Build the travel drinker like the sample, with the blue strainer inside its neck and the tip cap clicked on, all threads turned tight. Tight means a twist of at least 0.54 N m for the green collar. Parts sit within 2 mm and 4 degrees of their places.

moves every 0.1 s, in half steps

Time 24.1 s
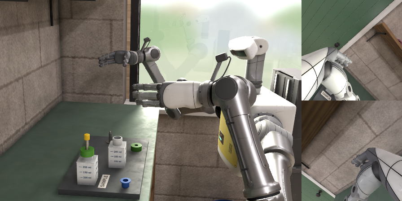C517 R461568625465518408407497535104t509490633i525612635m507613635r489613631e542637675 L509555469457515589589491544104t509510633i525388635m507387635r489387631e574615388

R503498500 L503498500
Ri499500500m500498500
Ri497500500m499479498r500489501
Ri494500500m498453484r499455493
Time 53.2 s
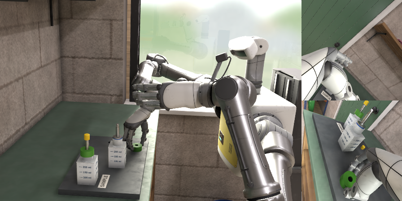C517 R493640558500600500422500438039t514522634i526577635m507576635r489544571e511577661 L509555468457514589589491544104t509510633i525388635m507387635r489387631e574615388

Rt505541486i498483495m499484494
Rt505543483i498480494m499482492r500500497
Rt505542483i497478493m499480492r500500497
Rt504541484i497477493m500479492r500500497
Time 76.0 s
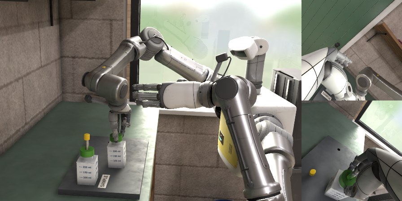C517 R477617526500600500526500597034t514524634i526576635m506572634r489546561e502540575 L509555468457515589589491544104t509510633i525388635m507387635r489387631e574614387

R501500504500604500500t503538486r500501499
R501500504500604500500t503538486
R501502504499604498500t503538486
R501502504499604498500t503538486e482518545
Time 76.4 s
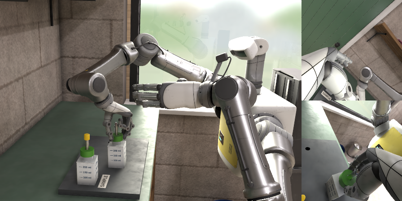C517 R477617526500600500586500551034t514524634i526576635m506572634r489546560e497546580 L509555468457514589589491544104t509510633i525388635m507387635r489387631e574614388

R499502506499606498500t503538486
R501502504499606498500t503538486
R499502506499606498500t503538485e501490578
R499500506499598498500t502538485
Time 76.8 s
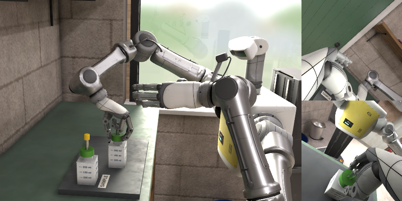C517 R477617526500600500597500477034t514524633i526577635m506572634r489546560e497545594 L509555468457514589589491544104t509510633i525388635m507387635r489387631e574615388

R501500504499582498500t502538485
R501500504499564498500t502538485
R501500504498548501500t502538485
R502500503498534501500t502538486
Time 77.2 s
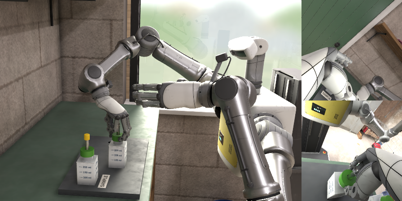C517 R477617526500600500579500439034t514524633i527576635m506572634r489546560e499541606 L509555468457514589589491544104t509510633i525388635m507387635r489387631e574615388

Rt502538486i496476492m500484493
Rt502538486m500485494
R502502503500504500500t502538486
Rt502538486
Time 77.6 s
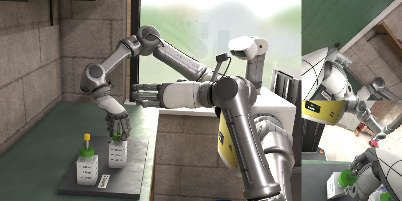C517 R477617526500600500576500435033t514524633i527576635m507571634r489546560e500540608 L509555468457514589589491544104t509510633i525388635m507387635r489387631e574615388

Rt502538486
R502502506500508500500t502538486
R502502506500522500500t502538486
R504502505500534500500t502538486
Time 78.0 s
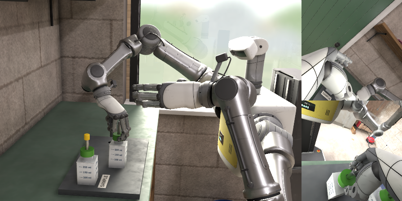C517 R477617526500600500570500428032t514524633i527575635m507570634r489546560e501540609 L509555468457514589589491544104t509510633i525388635m507387635r489387631e574615388

R504502505500540500500t502538486
R502502506498542501500t502538486m499488495
R504504505498542501500t502537486m500491496
R504504505499536498500t502537486i495476492e514486514
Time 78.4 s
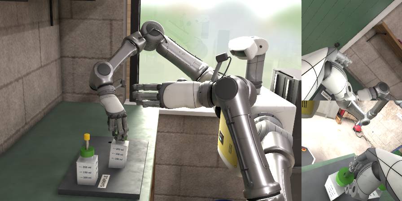C517 R477616526500600500550500413026t515528633i527576635m507565632r489546560e504536615 L509555468458514589589491544104t509510633i525388635m507387635r489387631e574615388

R504506505499520498500t502539485i495470490m500489497
R502506503t502536486i495467489m499493499
Rt502535486i496466488
Rt501534486m500496499
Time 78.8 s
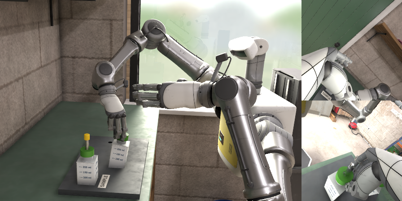C517 R477616526500600500542499409016t516534632i528577636m506557631r489546560e506535616 L509555468457514589589491544104t509510633i525388635m507387635r489387631e574615388

Rt501536485i496462486m500496499
Rt503533486i491466489m500491496
Rt503533486
Rt502532486i494466488
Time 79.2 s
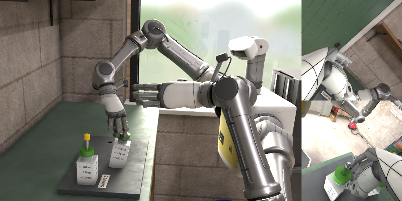C517 R477616526501600499542499409008t517537632i532575637m506548627r489546560e506535616 L509555468457514589589491544104t509510633i525388635m507387635r489387631e574615388

R502508506501500502500t503531486i490466487m499499499
Rt503531486i489466487
R502508506501512502500t503533485i492462486m499497499
R500502503500530500500t501521489i502483494
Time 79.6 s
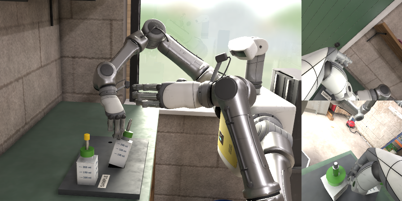C517 R477617526501600500535500406000t519551627i521560633m505548627r489546560e506534616 L509555468457514589589491544104t509510633i525388635m507387635r489387631e574615388

R502500503500538500500t497484507i507506503m502514509r500500502
R502500503501542502500t497487507i503509502m502512509r500497511
R502500503501542502500t498491506m502508507
R501502502498540501500t499498503m501500502
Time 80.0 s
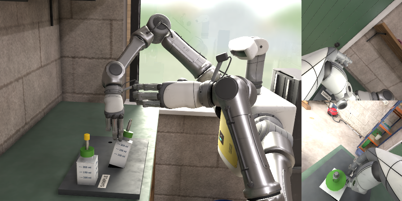C517 R477617526500600500505500400005t517542634i526568636m507557635r489543570e511529618 L509555468457514589589491544104t509510633i525388635m507387635r489387631e574615388

R501502502498528501500t500503501m500497500
R502504503500512500500t501504500m500498500
Rt501512496i499492498m500495497r500500499
Rt503527487i498484495m499488493r500500497
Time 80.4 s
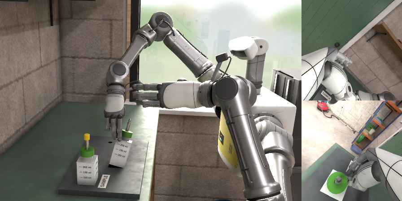C517 R477617527500600500496500400000t518545634i525565635m507554634r489543571e513526618 L509555468457514589589491544104t509510633i525388635m507387635r489387631e574615388

Rt505540477i496478492m498481489
Rt505535479i497484493m498483490r500500497
Rt503529482m499489493r500500497
Rt503527483i497481492m500497498r500500497
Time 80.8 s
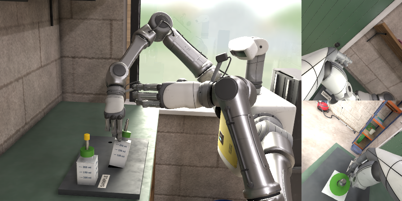C517 R477617526500600500496500400000t520557629i525564635m505539626r489543567e513527618 L509555468457514589589491544104t509510633i525388635m507387635r489387631e574615388

Rt503526483i497480492r500500497
R500498500t503526483r500501497
R496496495t503526483r500501497
R494494492t503525483r500501497
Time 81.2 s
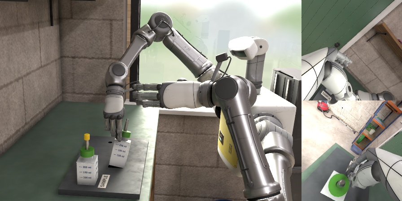C517 R476617526500600500496500400000t520559629i527564635m505539626r489544563e513527618 L509555468457514589589491544104t509510633i525388635m507387635r489387631e574615388

R493492491t502520488i496483493m500501501r500501497
R493494491t503511493i497488496m500504503r500501497
R491496492t501504497i497492498m501507505r500501497
R491496492t499496501i498497500m501510506
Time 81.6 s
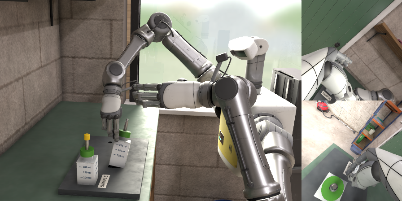C517 R474616523501600500496500400000t520556629i527564635m505543629r489545559e512527615 L509555468457514589589491544104t509510633i525388635m507387635r489387631e574615388

R491498489t498489503i499500501m501511506r500501498
R491498489r500501501
R493498491r500500504
R493498491r500499505
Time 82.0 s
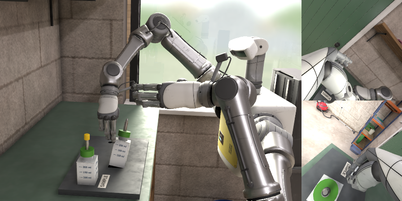C517 R472616520500600500496500400000t519551631i526565636m506548632r489546561e511528612 L509555468457514589589491544104t509510633i525388635m507387635r489387631e574615388

R493496491i500499499r500499504
R493496491r500499503
R493498491
R492498493t498489503i500497501m500507504r500498508
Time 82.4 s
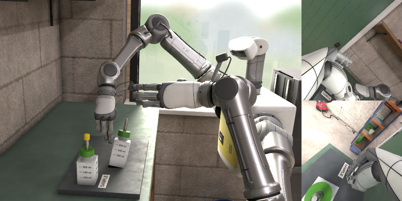C517 R470616518500600500496500400000t519551631i526564635m506548632r489545565e509528610 L509555468457514589589491544104t509510633i525388635m507387635r489387631e574615388

Rt498491503i500496501
Ri500495500
Rt499495501i500493499
Rt500499500
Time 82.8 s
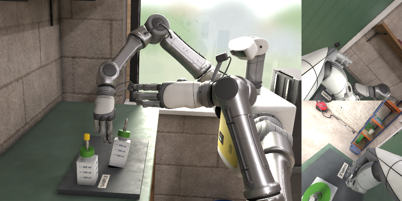C517 R469616518500600500496500400000t517542633i526557636m506555636r489543572e509528609 L509555468457514589589491544104t509510633i525388635m507387635r489387631e574615388

R502494503500498500500t499495500i499503500m500507500
R502484503500490500500t499492501i499509500m501511500
R501472502500482500500t498490501i500513500m501513500
R501460502500474500500t498489500i500513500m501512500
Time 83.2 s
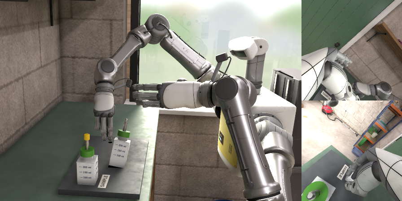C517 R469612518500600500506500400016t516534634i526566635m507567636r489543572e509528609 L509555468457514589589491544104t509510633i525388635m507387635r489387631e574615388

R504456502500472500500t498489500i500512500m500511500
R502464503500478500500t498489500i500511500m500511500
R501478502500476500500t498490500i500511500m500511500
R501492502500464500500t498490500i500510500m500510500
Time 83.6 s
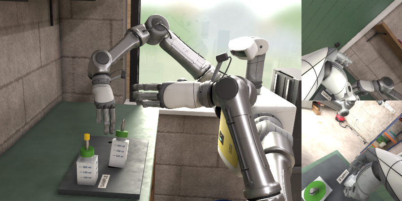C517 R469605518500600500526500403043t514521634i526580636m507580636r489543572e508529608 L509555468457514589589491544104t509510633i525388635m507387635r489387631e574615388

R501498502500446500500m500507500
R501500502500422500500
R501498502500406500500t500499500
R501500502502402499500e462554410
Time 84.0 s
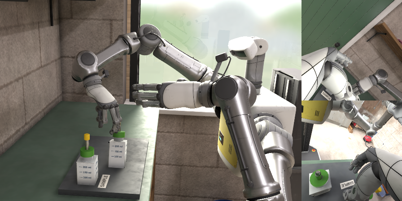C517 R469605518499600500570500428053t513516634i526585636m507586636r489543572e500539600 L509555468457515589589491544104t509510633i525388635m507387635r489387631e574615388

R503500500502400499500
R506498501502400499500
R504500502502400499500
R504500502501400502500e502532402
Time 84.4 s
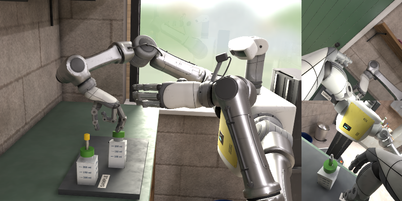C517 R469605518500600499600499495053t513516634i526585636m507586636r489543572e496548581 L509555468457515589589491544104t509510633i525388635m507387635r489387631e574615388

R504500502501400502500e517512408
R504498502501398502500e541478404
R504498502501398502500e553460412
R504494502502400503500
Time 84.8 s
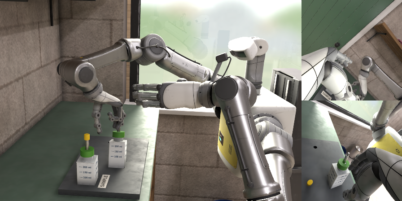C517 R469605517501600499570500572053t513516634i526585636m507586636r489543572e504544564 L509555468457514589589491544104t509510633i525388635m507387635r489387631e574615387

R502496503502400503500
R501498504501400502500e536458484
R501498504501400502500
R502498503500400503500
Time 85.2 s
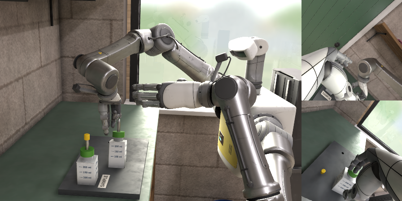C517 R469606518501600500502500600053t513516634i526585636m507586636r489543572e511534561 L509555468458514589589491544104t509510633i525388635m507387635r489387631e574614387

R503498500500400503500e529448531
R501496502500400503500
R505494506500416503500
R511494514497450505500
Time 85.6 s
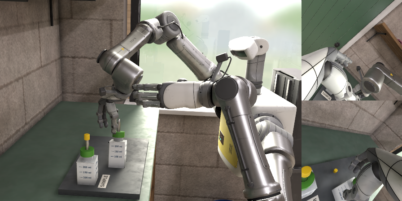C517 R469605518500600500445500583053t513516634i526585636m507586636r489543572e516524571 L509555468458514589589491544104t509510633i525388635m507387635r489387631e574615388

R519492524493472508500
R529490533489476511500
R534490540488472514500e529460566
R537492544488470514500
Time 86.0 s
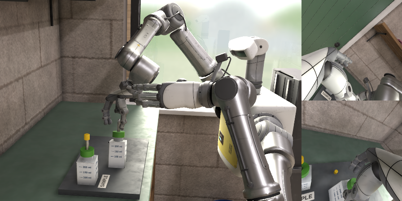C517 R475604525491599492426499567053t513516634i526585636m507586636r489543572e521516584 L509555468458514589589491544104t509510633i525388635m507387635r489387631e574615388

R537496544488472514500
R536500546488470514500
R532506541488472514500
R527510535491476512500
